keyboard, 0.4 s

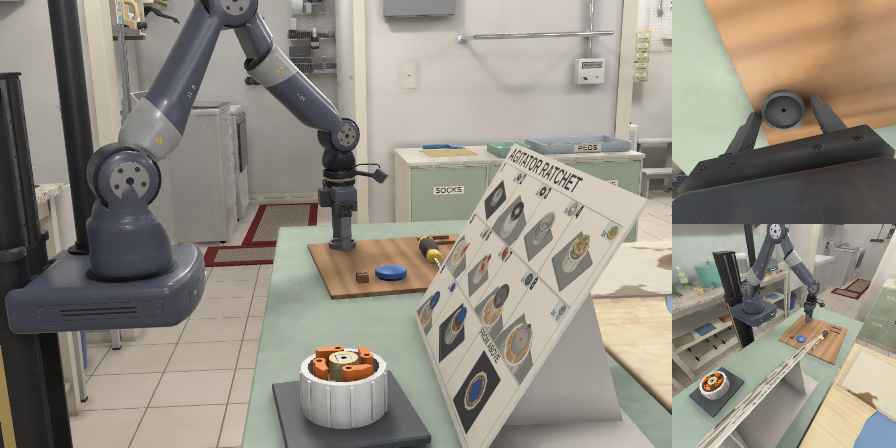R 1 367 1383, 0 100 0, 20 0 -98, 73. Base. Camera 1269, -1 23 97, 100 3 0

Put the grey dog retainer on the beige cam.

> x27
